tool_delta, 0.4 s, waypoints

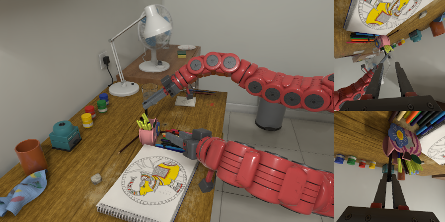R -85 434 795, -82 56 -14, 17 -1 -99, 12. L 19 394 541, -48 30 82, -88 -21 -44, 32. Camera 578, -1 50 86, 100 2 0

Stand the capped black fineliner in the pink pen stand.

R509500507500500500488 L500500500
